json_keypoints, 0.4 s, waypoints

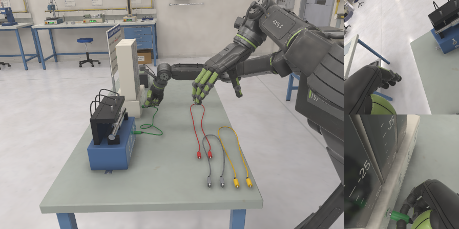R 571 -615 918, 53 20 -82, -21 -91 -36, 1, tips 17 35 106, 19 57 108, 7 45 63, -10 43 56, -22 42 51. L 426 -11 1188, 0 0 -100, -100 0 0, 96, tips 15 12 123, 21 -106 124, 4 -106 125, -13 -107 122, -28 -104 102. Base. Camera 670 632 1446, -17 -89 -41, -98 20 -3
{"right": {"points": [507.3, -639.1, 1017.0, 572.9, -605.0, 921.8, 568.4, -624.4, 914.2], "thumb": [16.7, 34.7, 105.5], "index": [18.5, 57.3, 107.6], "middle": [6.6, 44.8, 63.1], "ring": [-10.0, 43.3, 56.0], "little": [-22.2, 42.1, 51.2]}, "left": {"points": [426.3, -11.3, 1308.4, 368.0, -11.1, 1188.5, 484.0, -11.0, 1188.3], "thumb": [15.0, 12.0, 123.1], "index": [21.1, -105.6, 124.2], "middle": [4.0, -106.2, 125.3], "ring": [-12.6, -106.9, 121.5], "little": [-28.2, -104.4, 102.2]}, "base": [0.0, 0.0, 0.000]}

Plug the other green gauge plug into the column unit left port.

{"right": {"points": [518.3, -630.5, 1018.8, 586.3, -602.3, 923.6, 580.8, -620.1, 916.5], "thumb": [21.6, 58.5, 90.7], "index": [24.4, 33.4, 89.7], "middle": [6.6, 44.8, 62.6], "ring": [-10.2, 43.1, 55.7], "little": [-21.0, 40.3, 52.2]}, "left": {"points": [427.0, -11.2, 1308.1, 368.8, -11.2, 1188.2, 484.8, -11.1, 1188.0]}, "base": [-0.2, 0.7, 0.000]}
